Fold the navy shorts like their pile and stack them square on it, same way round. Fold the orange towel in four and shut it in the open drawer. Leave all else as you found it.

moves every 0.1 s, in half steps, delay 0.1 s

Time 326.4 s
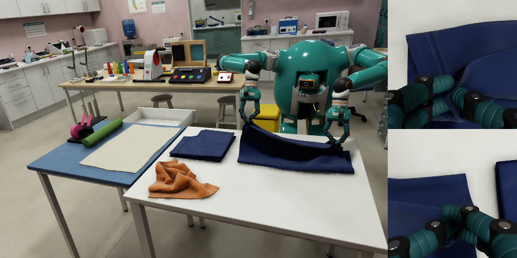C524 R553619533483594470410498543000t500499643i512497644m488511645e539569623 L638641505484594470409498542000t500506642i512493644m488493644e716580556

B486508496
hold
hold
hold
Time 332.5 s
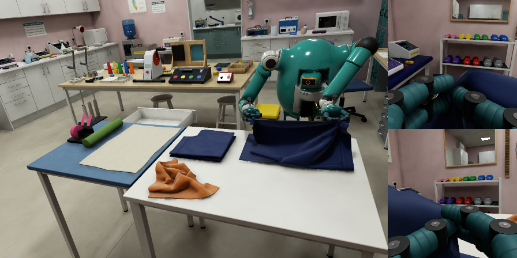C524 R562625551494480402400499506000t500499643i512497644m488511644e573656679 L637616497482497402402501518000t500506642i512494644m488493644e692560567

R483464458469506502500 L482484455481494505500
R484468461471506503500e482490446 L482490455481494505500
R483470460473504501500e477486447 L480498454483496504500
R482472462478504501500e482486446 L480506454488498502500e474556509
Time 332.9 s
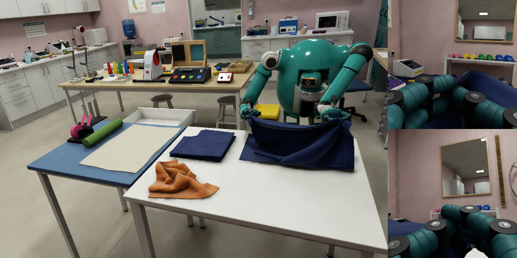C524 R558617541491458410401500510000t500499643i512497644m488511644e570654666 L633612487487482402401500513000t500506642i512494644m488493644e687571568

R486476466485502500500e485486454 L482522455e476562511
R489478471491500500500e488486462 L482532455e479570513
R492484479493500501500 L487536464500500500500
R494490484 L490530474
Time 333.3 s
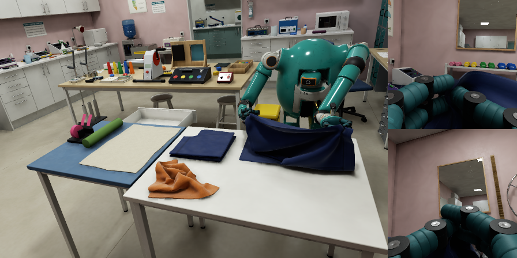C524 R555612534491448415401500511000t500499643i512497644m488511644e568651658 L629617477488479403401500512000t500506642i512494644m488493644e683586571

R495494491 L495516487
L499506497
hold
hold
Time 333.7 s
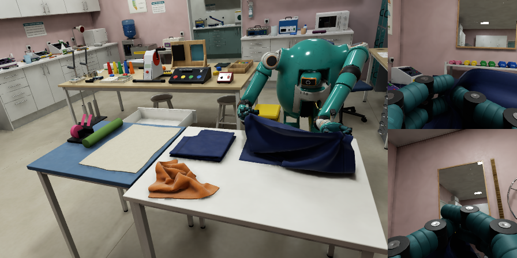C524 R555611533491447416401500511000t500499643i512497644m488511644e567651656 L628620474488479403401500512000t500506642i512494644m488493644e682590572

hold
hold
hold
hold
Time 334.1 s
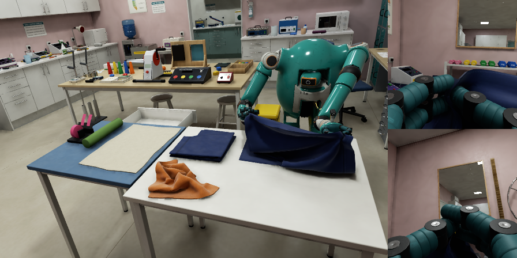C524 R555611533491447415401500511000t500499643i512497644m488511644e567651656 L628621474488479403401500513000t500506642i512494644m488493644e682590572

hold
hold
hold
hold
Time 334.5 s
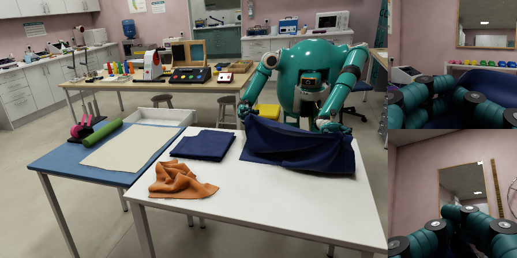C524 R555611533491447415401500511000t500499643i512497644m488511644e567651656 L628621474488479403401500513000t500506642i512494644m488493644e682590572

hold
hold
hold
R505506509502498501500 L503506508502500501500
R508516517507498499500 L507512518504500500500
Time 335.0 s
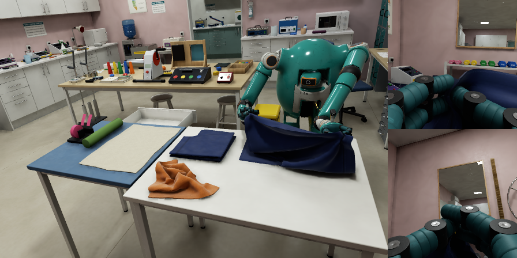C524 R555611533491448415401500510000t500499643i512497644m488511644e567651657 L629621475488479403401500513000t500506642i512494644m488493644e682590572

R512524527513496499500 L511516529505500498500
R514528534515496500500 L514520534507500499500
R513534540518496499500 L516526539509500500500
R517538542520496498500 L517528542509500500500
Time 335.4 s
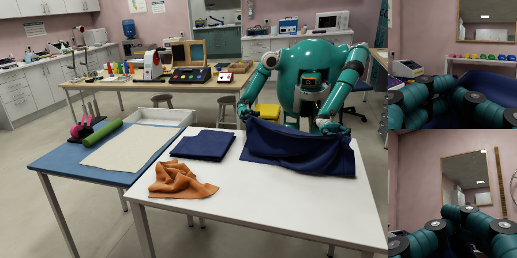C524 R558618540493458409400500508000t500499643i512497644m488511644e568652668 L631626482487485402401500513000t500506642i512494644m488493644e684583570

R518538543520494498500 L518530543509500500500
R517538542520494498500 L517530542509500500500
R517538542520494498500 L516530539510500498500
R517538540520496498500 L514530539510500498500
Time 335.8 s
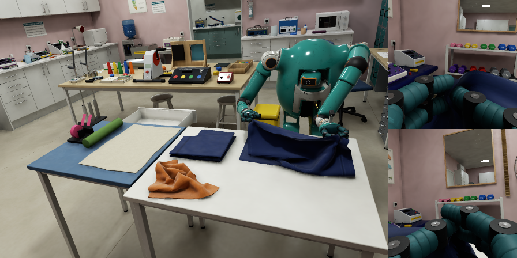C524 R561627550496473404400500504000t500499643i512497644m488511644e570653680 L635633492487492401401500513000t500506642i512494644m488493644e686579568

R517538540522496501500 L514530539512500498500e503486499
R517540540522494501500 L516532538513502499500e503486499
R515540541522496501500 L517530536514502497500
R515540541522496499500 L515530535517502496500
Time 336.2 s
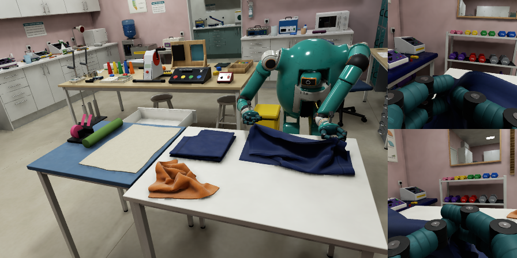C524 R565636559499490401400499501000t500499643i512497644m488511644e572652691 L639640500486502401401500514000t500506642i512494644m488493644e687576568

R517540540522496499500 L514532534517504496500
R517538540522496501500 L514532534516504498500
R516540539522496501500 L514532534516504498500
R516540538522496501500 L514532532517504496500
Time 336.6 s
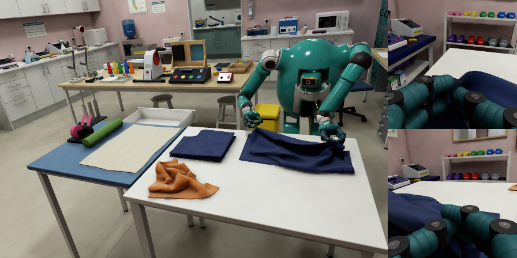C524 R568645568502506400400500498000t500499643i512497644m488511644e573650701 L642647508483515403402500517000t500506642i512494644m488493644e690574567

R515538535522496501500 L513530530517502496500
R514534532520496500500 L510528526514502497500
R510528526515496500500 L508522521512502498500
R507520518512498498500 L506516516509502500500
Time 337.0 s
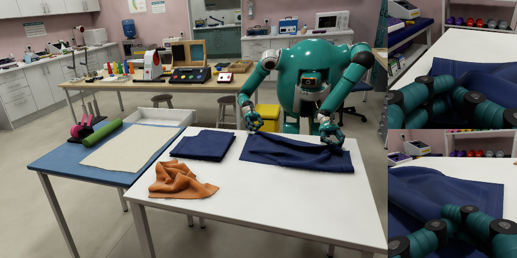C524 R571653575504521402400500496000t500499643i512497644m488511644e574647707 L644653514481526405402500519000t500506642i512494644m488493644e692573566

R504510511 L503508508
R500504504502500501500
L500500500501500498500
Rt500526481 L500500500
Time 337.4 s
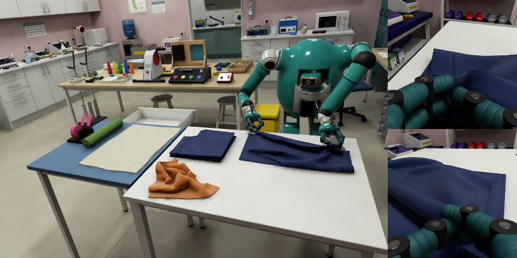C524 R572655576505523403400500495000t500499643i512497644m488511644e574647708 L644655515481528406402500520000t500506642i512494644m488493644e692573565

hold
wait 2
R499502508 L507506509
R497506516i500482489 L514510519t500479487i500518491m500519491
R497506516t500518488i500489493m500483493 L513508516t500484491i500514493m500515493
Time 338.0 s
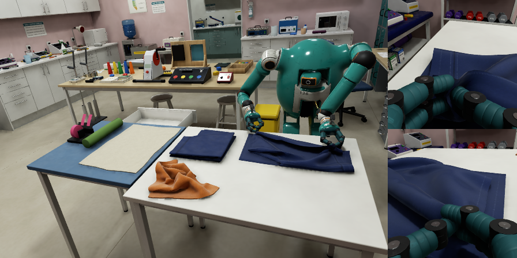C524 R571655578505523403400500495000t500499643i512497644m488511644e574645710 L645656517481528406402500520000t500506642i512494644m488493644e693574565

R497504512t500502498i500503500m500493499 L510502507t500487493i500512495m500512495
R497502507t500487502i500516503m500503502 L508502501t500492496i500507497m500507497
R498500506t500489502i500513502m500501502 L506502501t500502501i500498500m500498500
R498500504t500481502i500518502m500510501 L506500501t500512503i500489502m500489502
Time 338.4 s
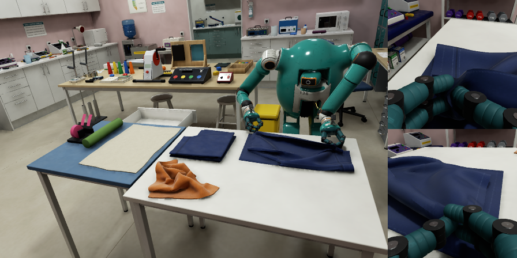C524 R571656580505523403400500495000t500494643i512504645m488510645e573644712 L647656518481528406402500520000t500506642i512493645m488493645e693574565

R498502504t500493501i500507501m500504501 L506500502t500511504i500491502m500491502
Rt500490500i500511500m500510500 Lt500518503i500486502m500486501
R499500502t500497500i500505500m500504500 L502502501t500507501i500494500m500495500
R498500504t500491500i500510500m500509500 Lt500509500i500490500m500491500
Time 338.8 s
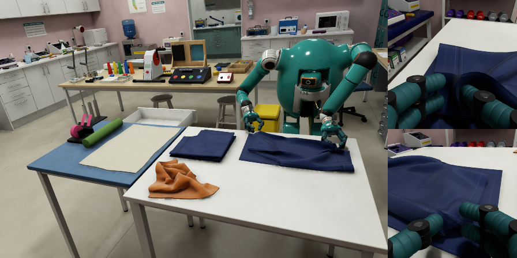C524 R570656581505523403400500495020t500480645i512517646m488518647e573643712 L648656519481528406402500520022t500521646i512482647m488481647e694574565

R498500506t500496500i500505500m500504500 L503500503t500502500i500496500m500497500
R497498507503500499500t500492500i500509500m500509500 L504498506t500507500i500491500m500491500e495494502
R496496514504498500500t500496500i500504500m500504500 L504496511502502501500t500503500i500496500m500496500
R493490525506498501500t500492500i500509500m500509500 L508492523504502500500t500508500i500492500m500491500
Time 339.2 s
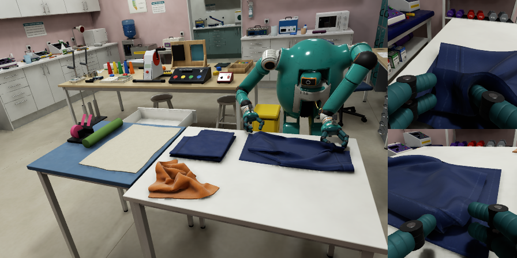C524 R570656582505525403400500495035t500473645i512526646m488525647e571641714 L649656520481528406402500520036t500527646i512474647m488474647e693573565

R494482534509498500500t500496500i500504500m500504500 L514486534505502498500t500503500i500497500m500497500
R492474538511496500500t500492500i500509500m500509500 L515480541505504498500t500509500i500492500m500491500
R494468534511496500500t500496500i500504500m500504500 L512474538507504499500t500503500i500497500m500497500
R497464516513498499500t500492500i500508500m500508500e477472508 L506470522510504498500t500509500i500491500m500492500
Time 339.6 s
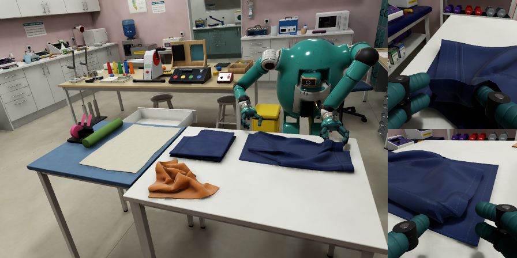C524 R568652590507531405400500493050t500466645i512533646m488533647e567632721 L652653527479532408403500523049t500534646i512468647m488468647e696566565

R499458497517500501500t500496500i500504500m500504500 L497462507512506497500t500503500i500496500m500497500
R495444476521502502500t500493500i500507500m500507500 L488448497515508496500t500508500i500492500m500492500e524424510
R491434459523504501500t500497500i500504500m500504500 L482436492518510495500t500503500i500497500m500496500
R489422445523504501500t500493500i500507500m500507500 L474426489518510495500t500507500i500493500m500492500
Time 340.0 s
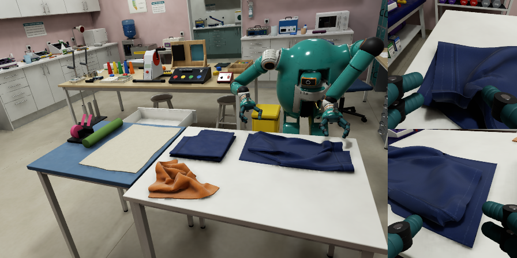C524 R567641588506544410400500494062t500460645i512539646m488539647e558632710 L650643529475542413404500528062t500540646i512461647m488461647e701551567

R490418437523504501500t500496500i500504500m500504500 L471422487518510493500t500503500i500496500m500496500e554430512
R491418435524506500500t500493500i500507500m500507500 L470418485518510493500t500507500i500493500m500493500
R492422438522506499500t500497500i500503500m500504500 L471420481518510495500t500504500i500496500m500496500
R492424442520508500500t500494500i500506500m500506500 L471424481517506496500t500507500i500494500m500494500e534452521
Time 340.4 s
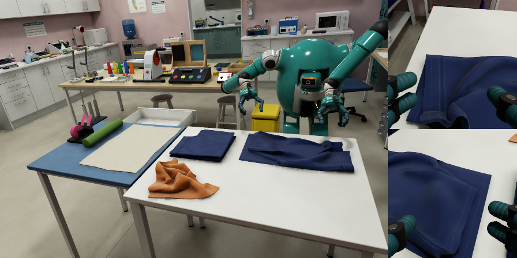C524 R565624574502559419400501498075t500454645i512545646m488545647e539619682 L644626526471555421406500535074t500546646i512455647m488455647e711536571

R495428446515512500500t500496500i500504500 L473426482515502496500t500504500e524460521
R500428445513514499500t500494500i500506500m500506500 L472428479514500493500t500506500i500494500m500494500e513466521
R500426444514514497500t500497500i500503500m500503500 L471424477513500495500t500503500i500496500m500497500e512478514
R502430444514514497500t500495500i500505500m500505500e500438395 L473430473515500496500t500505500i500494500m500495500e505486509
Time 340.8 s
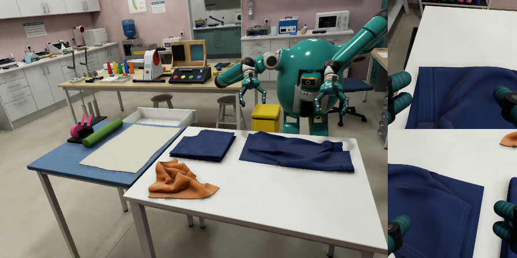C524 R564608562495568427400501508086t500448645i512551647m488551647e533601659 L638610521472564428407500536085t500552646i512450647m488449647e714529575

R505428443512514498500t500498500i500503500m500502500e511448394 L471426470513502495500t500503500i500497500m500497500
R508430440512514498500t500494500i500506500m500506500e521452391 L470426469513502495500t500506500i500495500m500494500
R508434440512514497500t500498500i500503500m500503500 L468430469514500493500t500503500i500498500m500497500
R510432441512514498500t500494500i500505500m500506500 L469428467511500494500t500505500i500495500m500495500
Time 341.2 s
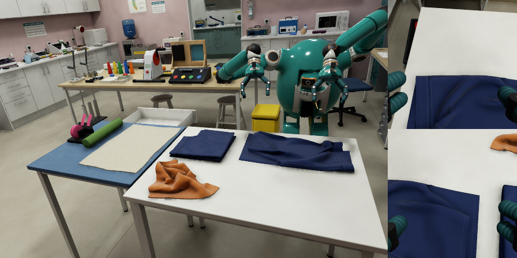C524 R564595551489575435402501518092t500445646i512554647m488554647e535593641 L632596515474571435407499536093t500556646i512446647m488446647e713527577

R512442446512512498500t500497500i500502500m500503500e532436427 L474440469511500494500t500502500i500497500m500497500
R511454459507508499500t500495500i500504500m500504500e524436456 L478452475511500496500t500504500i500495500m500496500
R506464472504506500500e519450471 L484464482
R505482485t500498500e511474485 L491480492503502499500
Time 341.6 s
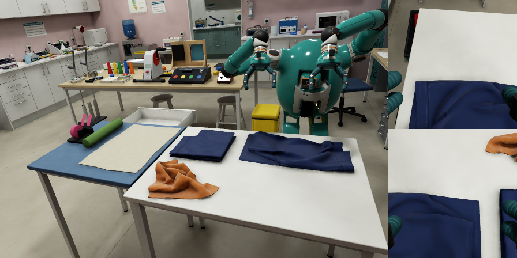C524 R567581539484581443404500527103t500439646i512559647m488559647e543577623 L626582508477578442407500536103t500560646i512441647m488441647e705531576

R502496494 L497496497
hold
hold
hold
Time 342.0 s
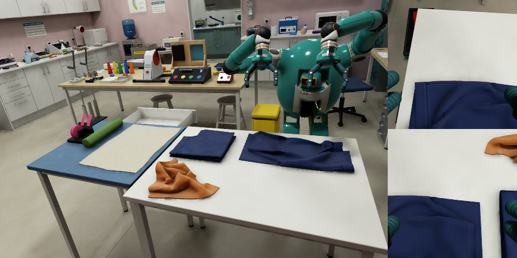C524 R567580538484581444404500528105t500438646i512560647m488560647e544576622 L625580508477579443407500537105t500562646i512439647m488440647e704531576

hold
R498500499
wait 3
R494506499502506496500t500501500
R488516502503514493500t500502500i500498500m500498500
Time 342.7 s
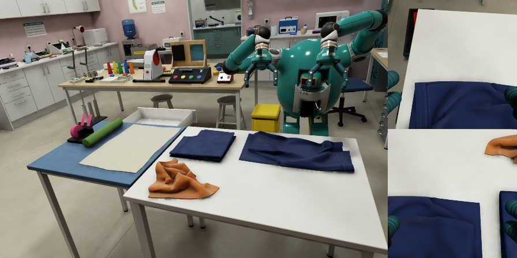C524 R567580538484581444404500528105t500438646i512560647m488560647e544577623 L625580508477579443407500537105t500562646i512439647m488440647e705531576

R482524501502518490500t500506500i500497500
R478530501503522488500t500503500
R475536502505526485500t500505501i500496501m500497501
R477538503505528485500t500514501i500489501m500489501
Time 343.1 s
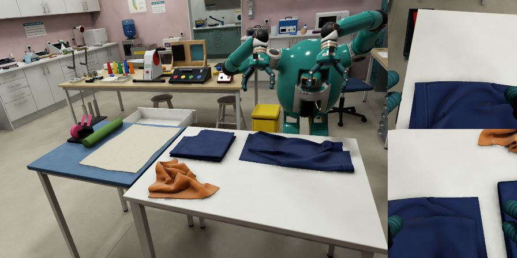C524 R562586539482584449410507543099t500442646i512558647m488559647e543579624 L625580508477579443407500537105t500562646i512439647m488440647e705531576

R477540503506530485500t500500501i500499500m500500499
R475540502506530485500t500509500i500492500m500493500
R475540502505528485500t500495499i500502499m500501499
R478538501505528485500t500502499i500496500m500496500
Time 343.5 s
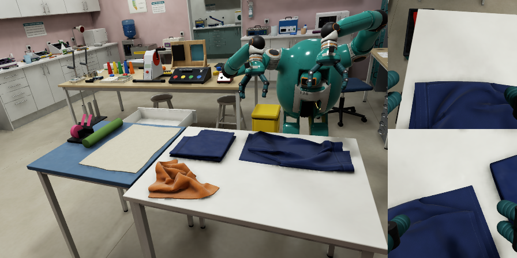C524 R558594539482588455421514560089t500448647i512552647m488554647e543582624 L625580508477579443407500537105t500562646i512439647m488440647e705531576

R480540502505530485500t500513499i500487500m500487500
R482540501505530485500t500501500i500498500m500499500
R482540501505528485500t500508500i500494500m500494500
R483540499505528483500t500494499i500505499m500503499
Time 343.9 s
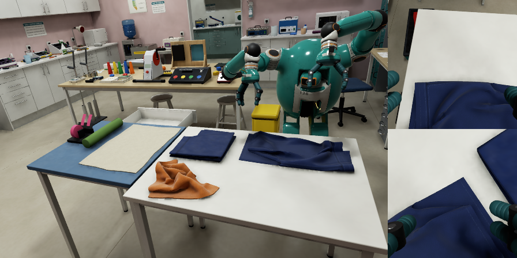C524 R553604540484591463441521578074t500455646i512545647m488546647e543586625 L625580508477579443407500537105t500562646i512439647m488440647e705531576

R485540500505528483500
R485540500506528485500t500497499i500502499m500501499
R487540499506530487500
R490542498506530487500t500504500i500496500m500497500
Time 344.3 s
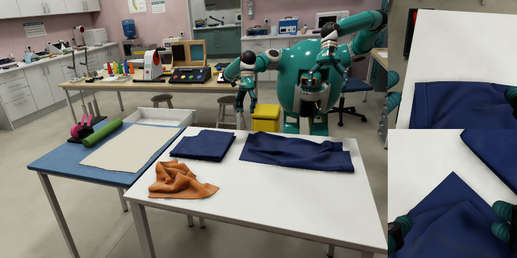C524 R549613540488595470462523590079t500451645i512547646m488547646e544590624 L625580508477579443407500537105t500562646i512439647m488440647e705531576

R490542498507530488500t500507500i500495500m500495500
R490542498508530491500t500504500i500496500m500496500
R490542498508530491500t500507500i500494500m500493500
R490542498508532491500t500516498i500486499m500486499
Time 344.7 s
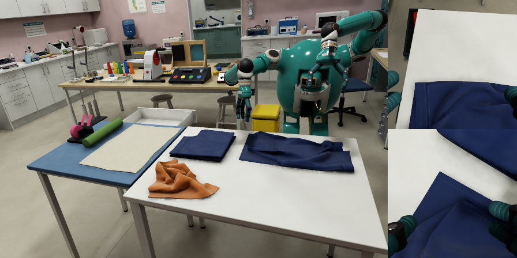C524 R547622540490597478486520597070t500457645i512543646m488543646e546593621 L625580508477579443407500537105t500562646i512439647m488440647e705531576

R493542497508532491500t500504500i500497500m500497500
R493542497508530491500t500511499i500490500m500491500
R493542497508530491500t500495501i500502501m500502501
R493542497508530492500t500498501i500500501m500500501e516520483
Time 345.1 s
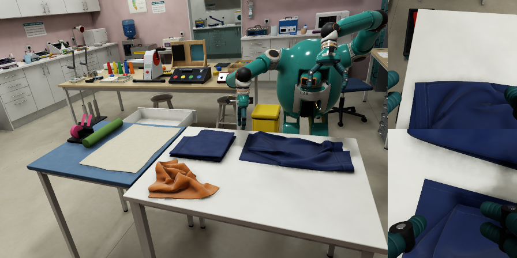C524 R545632539493599487511514598050t500467645i512534646m488534646e548596618 L625580508477579443407500537105t500562646i512439647m488440647e705531576

R495540496508528492500i500502500m500502500
R496538498508526492500t500500501i500499500m500499500
R497528497505522493500t500501500i500499500
R499520497504516495500m500499500
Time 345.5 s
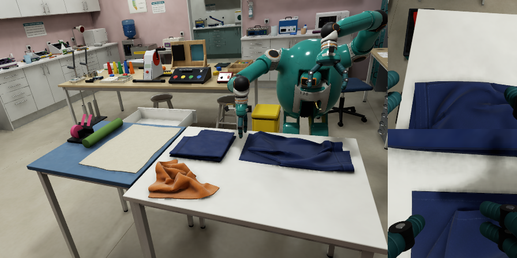C524 R544640539497600494532507595054t500464646i512535647m488535647e552599615 L625580508477579443407500537105t500562646i512439647m488440647e705531576

R500510500
hold
hold
hold
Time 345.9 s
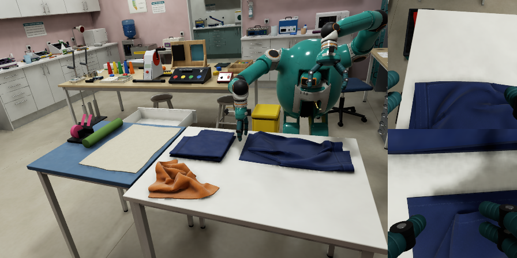C524 R544642539498600495537505593053t500465646i512534647m488534647e552600615 L625580508477579443407500537105t500562646i512439647m488440647e705531576

R508500486500504500500
R516502472497510501500
R526506459497514501500
R530510452497516503500
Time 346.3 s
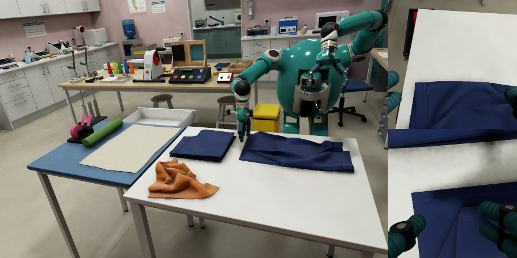C524 R548643533497600494543506590053t500465646i512534647m488534647e556599610 L625580508477579443407500537105t500562646i512439647m488440647e705531576

R533514449495520502500
R535518450495522502500
R535522454495522502500
R531524459494522504500
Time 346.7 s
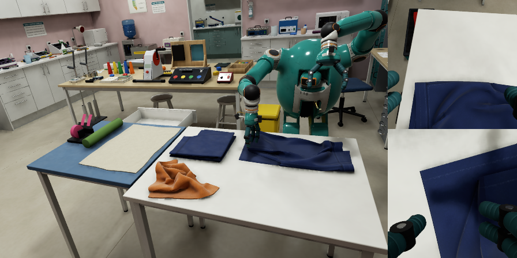C524 R554646524495600492554510583053t500465646i512534647m488534647e564598604 L625580508477579443407500537105t500562646i512439647m488440647e704531576

R528532464496522505500
R525536472497522503500
R518534479497518503500
R511528485497514503500
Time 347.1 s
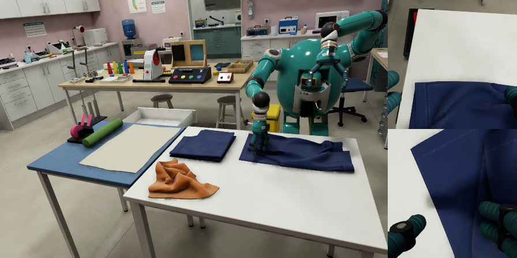C524 R560654516490599489568514572053t500465646i512534647m488534647e574599597 L625580508477579443407500537105t500562646i512439647m488440647e704531576

R507516494
R503506499
hold
hold
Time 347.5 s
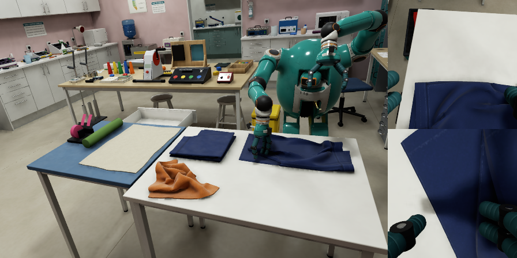C524 R561656515489599489570516570053t500465646i512534647m488534647e576599596 L625580508477579443407500537105t500562646i512439647m488440647e705531576

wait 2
R500502500
hold
R500504500
hold
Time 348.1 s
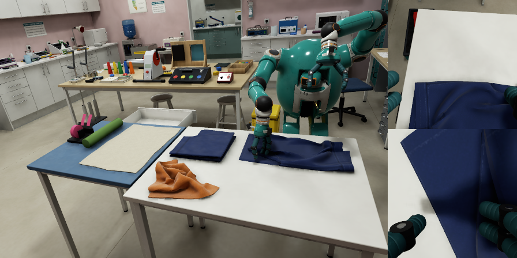C524 R561656515489599489570516570053t500465646i512534647m488534647e576599596 L625580508477579443407500537105t500562646i512439647m488440647e705531576

R500502500
R498502499
R498504499
hold
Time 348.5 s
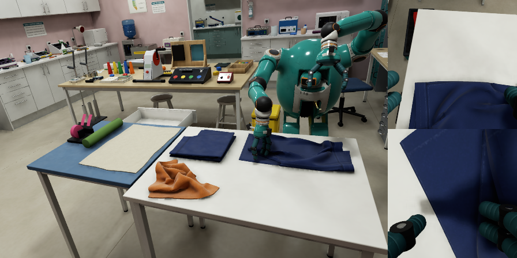C524 R561657515489599489570516570053t500465646i512534647m488534647e576599596 L625580508477579443407500537105t500562646i512439647m488440647e705531576

R501502498
R498502495500496500500
R494502489500492500500
R493502486500490500500
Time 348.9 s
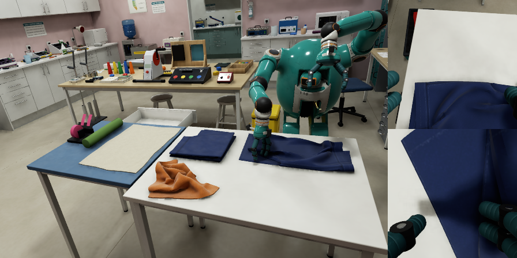C524 R560657514490599489568515572053t500465646i512534647m488534647e579598595 L625580508477579443407500537105t500562646i512439647m488440647e705531576

R496504485500488500500
R496504489499490502500
R498500495499494502500
hold
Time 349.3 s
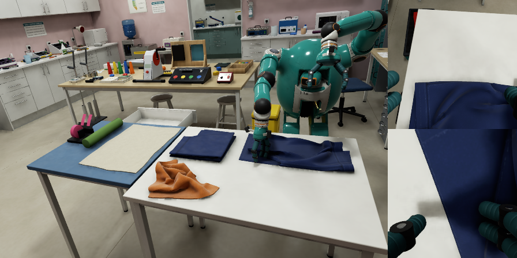C524 R560658512490599488563516576053t500465646i512534647m488534647e586592591 L625580508477579443407500537105t500562646i512439647m488440647e705531576

L500500500
hold
hold
R501496503500502500500e483510508
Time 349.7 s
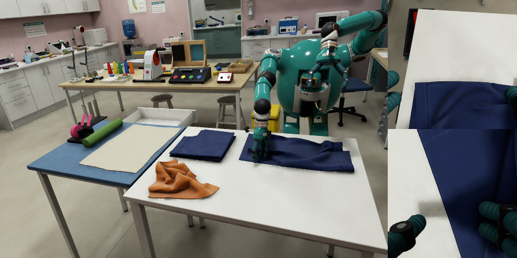C524 R560658512490599488562516576053t500465646i512534647m488534647e586591590 L625580508477579443407500537105t500562646i512439647m488440647e705531576

R502490505500504500500e467522516
R503486508500508500500e461524520
R505484513501510498500e460524522
R507480514501508498500
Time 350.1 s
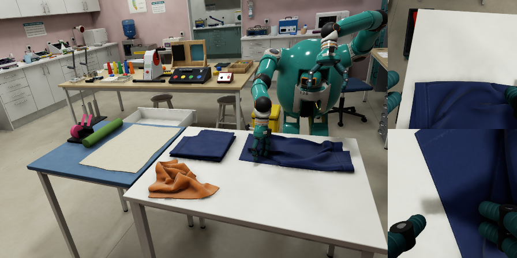C524 R560655513490599488566516573053t500465646i512534647m488534647e579596594 L625580508477579443407500537105t500562646i512439647m488440647e705531576

R507478514500508500500
R506482511502508501500
R502490510
R502494505500502500500
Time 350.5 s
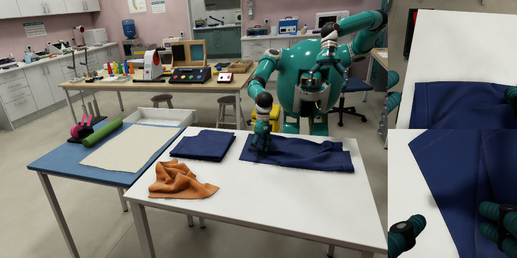C524 R561651516489599489570516570053t500465646i512534647m488534647e574598597 L625580508477579443407500537105t500562646i512439647m488440647e705531576

hold
hold
hold
hold
hold
